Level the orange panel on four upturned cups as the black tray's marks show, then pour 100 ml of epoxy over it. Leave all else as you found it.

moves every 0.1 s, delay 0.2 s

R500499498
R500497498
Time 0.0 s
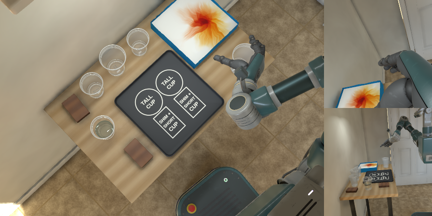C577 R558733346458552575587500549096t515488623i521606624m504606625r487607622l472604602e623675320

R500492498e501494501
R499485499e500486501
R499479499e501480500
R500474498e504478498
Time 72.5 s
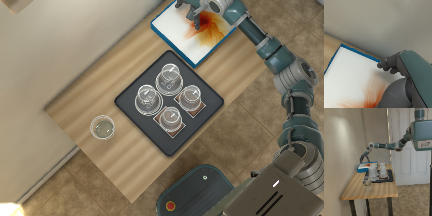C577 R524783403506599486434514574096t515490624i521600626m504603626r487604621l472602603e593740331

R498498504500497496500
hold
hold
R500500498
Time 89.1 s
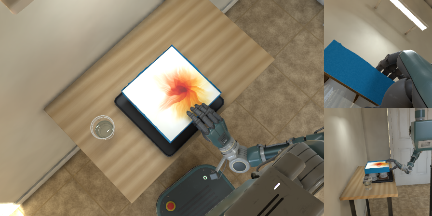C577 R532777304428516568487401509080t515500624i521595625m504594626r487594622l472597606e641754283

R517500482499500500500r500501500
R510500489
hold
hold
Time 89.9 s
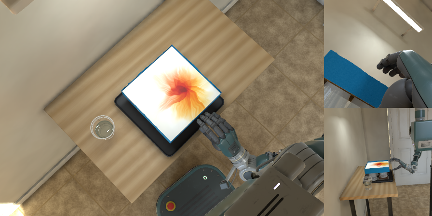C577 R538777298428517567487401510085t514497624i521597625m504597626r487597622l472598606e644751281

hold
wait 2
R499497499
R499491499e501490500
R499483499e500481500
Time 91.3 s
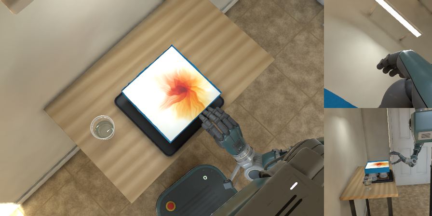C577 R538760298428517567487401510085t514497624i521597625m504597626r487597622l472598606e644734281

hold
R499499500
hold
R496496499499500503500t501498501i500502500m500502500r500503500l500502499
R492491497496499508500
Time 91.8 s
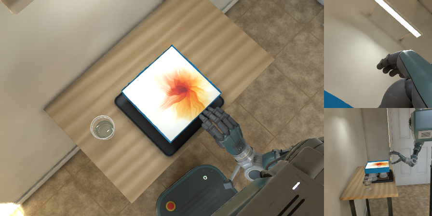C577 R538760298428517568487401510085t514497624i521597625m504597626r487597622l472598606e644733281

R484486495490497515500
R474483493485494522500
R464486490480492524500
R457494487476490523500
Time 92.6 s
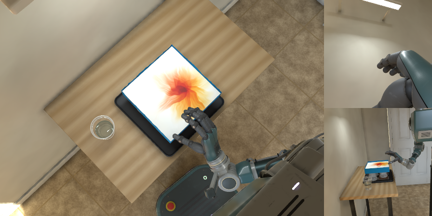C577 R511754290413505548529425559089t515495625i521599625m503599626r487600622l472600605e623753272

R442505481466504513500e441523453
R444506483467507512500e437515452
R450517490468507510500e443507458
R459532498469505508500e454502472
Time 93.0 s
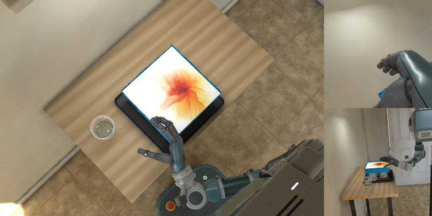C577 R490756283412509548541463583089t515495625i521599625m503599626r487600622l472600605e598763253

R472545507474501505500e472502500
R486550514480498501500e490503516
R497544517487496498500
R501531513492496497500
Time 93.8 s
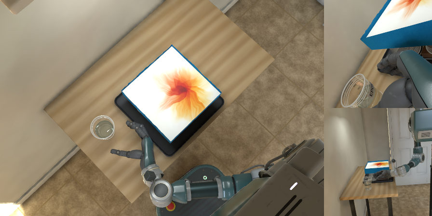C577 R474783288412526540544511589089t515495625i521599625m503599626r487600622l472600605e586764252

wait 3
R500499498
hold
hold
R499500500t500499500l500502499
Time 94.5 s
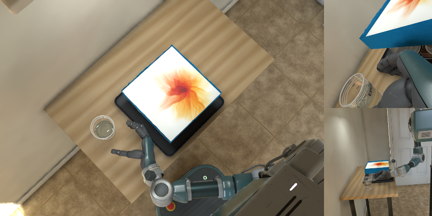C577 R474783288412526540544511589089t515495625i521599625m503599626r487600622l472600605e586764252

R493503504t500503500i500497500m501497500r500496500l500499501
R486506508
R480509511m500497500l500496502
R478511512t500501500i500498500m500499500e478499510
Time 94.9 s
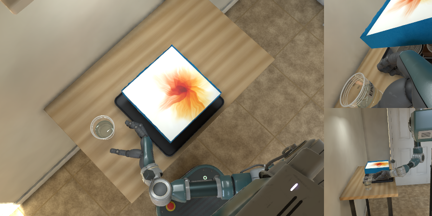C577 R471784289412526540544511589084t516497625i521596625m504597626r487597622l472598605e583765253

R478511511t500513501i500492501m500496500e477499516
R480510510t500501500i500499500m500499500e478498520
R483509508t500510501i500495501m500497500e480498521
R486507506t499494499i500505500m500502500e483497519
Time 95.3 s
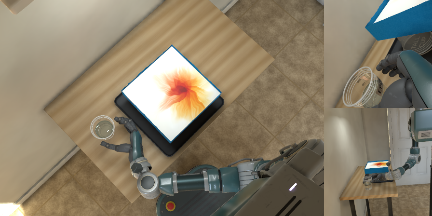C577 R461789295412525540544511589074t515503626i521592626m504594626r487596622l472597606e573764258

R493504503t500494499e490498511
Ri500504499e497499504
Rt500497499
hold
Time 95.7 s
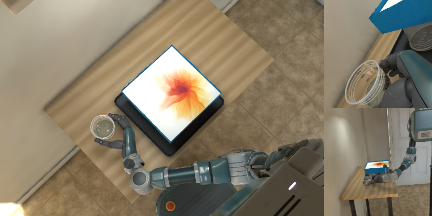C577 R458790296412526540544511589082t515499625i521595626m504595626r487596622l472597606e569763264

R500500499t500501500i500499500m500498500r500498500l500498501
Rt500505500i500495500m500495500r500496500l500496502
Rr500496500l500496502
Rt500504500i500496500m500495500r500496500l500496502
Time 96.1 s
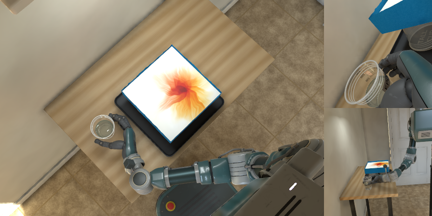C577 R458790296412526540544511589076t515501625i521592626m504592626r487593622l472594608e569763264

Rt500504500i500496500m500495500r500496500l500496501
Rt500504500i500496500m500495500r500495500l500495501
Rt500504500i500496500m500495500r500495500l500494500
Rt500504500i500496500m500495500r500495500l500494500
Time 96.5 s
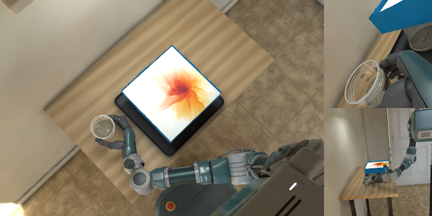C577 R458790296412526540544511589067t515505624i521588625m504587626r488589622l472589609e569763264

Rt500499500i500495500m500499500r500495500l500495500
Rt499500500i501500500r500495500
Rt500506500i501500500m500499499l500499500
Rt500511500i500497500m500497499r500499500
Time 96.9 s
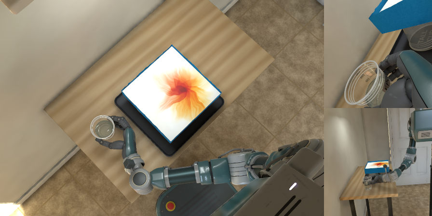C577 R458790296412526540544511589065t515504624i521584625m504585626r488583622l473582609e569763264

R500498499r500499500
R500489499t500510500i500496500m500497500
R501477499500498500500i500495500l500499500
R501464499500497500500m500496500
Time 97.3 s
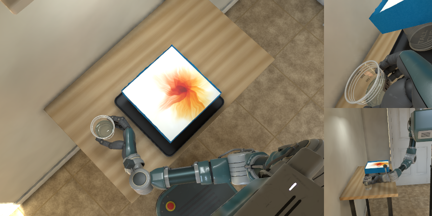C577 R458788296412526540544511589062t515507624i521584626m504584625r487583622l473582609e569763263

R502455499500496500500e509501507
R504451501500494501500e511500512
R508452505501492500500e516500517
R516456512502488499500e527498527
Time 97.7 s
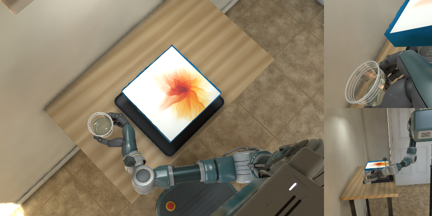C577 R460769296409526533537512592061t515507624i521584626m504583625r487583622l473581609e574764266

R523460519502483499500
R531468525503479499500
R537476529504477499500
R540484531505478498500
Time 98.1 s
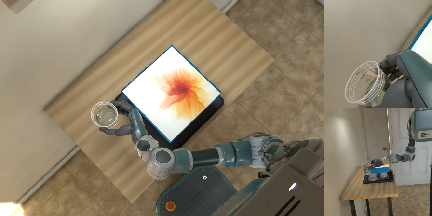C577 R470755304404528509512508599061t515507624i521583626m504583625r487583622l473581609e589761282

R540488531507480497500
R538493529509483496500
R537497529510486496500
R537500528512489497500
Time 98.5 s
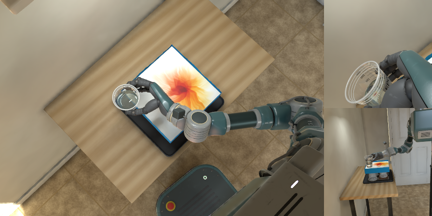C577 R487751317407533486484497599061t515507624i521583626m504583625r487583622l473581609e615743305

R537502528513491497500
R536504527513493496500
R535504526513494497500
R534504526514494497500
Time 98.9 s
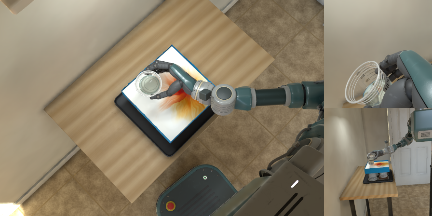C577 R503752329410540481472480594061t515507624i521583626m504583625r487583622l473581609e632726310

R532504523515494497500
R523503516519496497500
R513504508522498497500
R504502502521499497500
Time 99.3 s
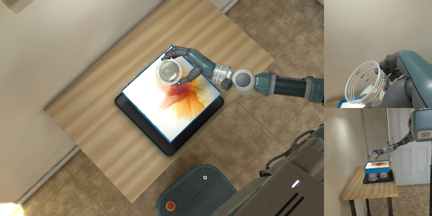C577 R515754338414548486464459584061t515507624i521583626m504583625r487583622l473581609e641724301

R500502498518500497500
R499500498511500499500
hold
Ri500497500r500498499
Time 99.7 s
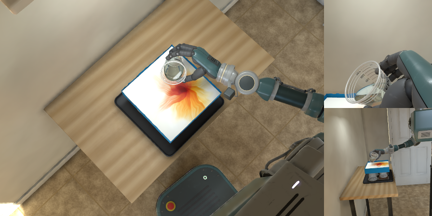C577 R515755339415553496462444573061t515507624i521583626m504583625r487583622l473581609e639735289

hold
hold
hold
R498498498
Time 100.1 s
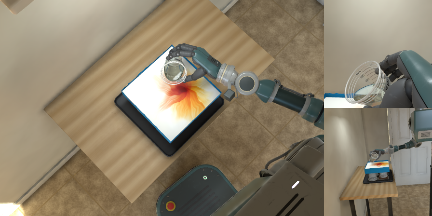C577 R515755339415553496462444573061t515507624i521583626m504583625r487582621l473581609e639736288

hold
R498498498
hold
hold
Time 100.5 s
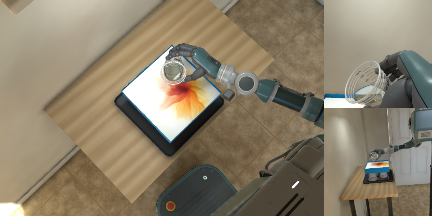C577 R515755339415553496462444573061t515507624i521583626m504583625r487582621l473581609e639736289

hold
R501498497505502497500e506488510
R502498496510502495500e509482514
R501500496513501496500e502501495
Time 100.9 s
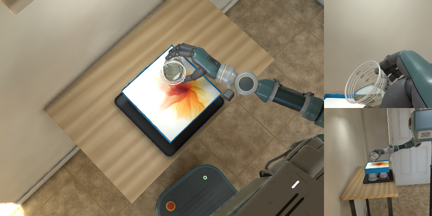C577 R516755339416555500462442571061t515507624i521583626m504583625r487582621l473581609e640734291

R498501495515500498500t500510500i500496500l500499500e486536458
R498502495514500498500e474551438
R500503495511501498500e469546439
R500502496509501499500e473530457
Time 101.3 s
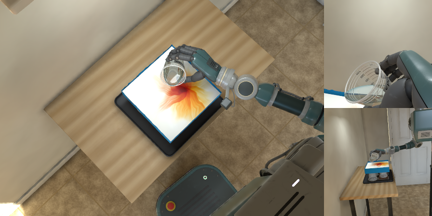C577 R516756338419557511459430559061t515507625i521583626m504583625r487582621l473580609e636743279

R500501498507500500500e482516474
R499500499505500500500
R499500498505500500500
R499500497504500499500
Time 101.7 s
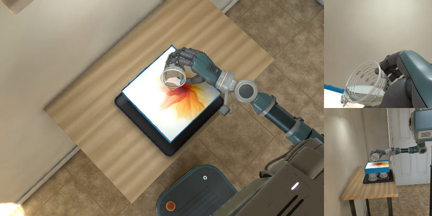C577 R516757338419556517459426553061t515508625i521583626m504583625r487582621l473580609e628751266

R499499497503500499500
R499499498503500500500
R500500498503500500500
R499500498503500500500
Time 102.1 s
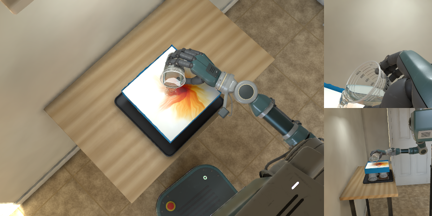C577 R516757338419556520459423549061t515508625i521583626m504583625r487582621l473580609e625753263

R499500498503500500500
R499500498502500500500
R500500498502500499500
R500500498503500499500
